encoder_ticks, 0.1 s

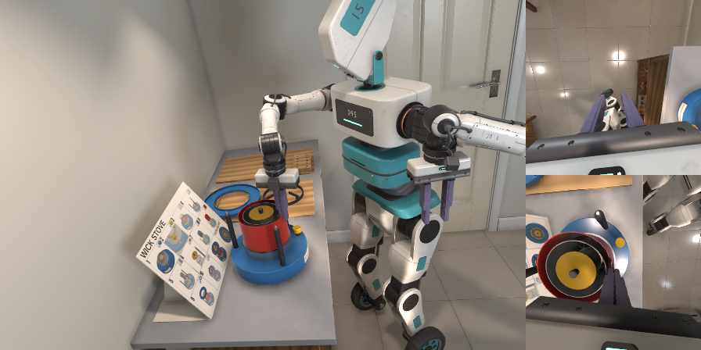R joints 101 -6 -100 61 -75 86 19, 493 77 188, 0 0 -100, -73 69 0, 1. L joints 102 108 -73 135 108 -112 -83, 221 420 257, 0 0 -100, 92 -39 0, 37. Torso joints 401. Base. Camera 836 951 829, -29 -84 -45, -90 40 -18
3200,1976,913,2737,1198,3027,2260,1,3211,3277,1216,3584,3280,769,1108,37,401,0,0,2048

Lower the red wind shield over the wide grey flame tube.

3198,1975,910,2737,1193,3024,2261,0,3211,3277,1216,3584,3280,769,1108,37,401,0,0,2048
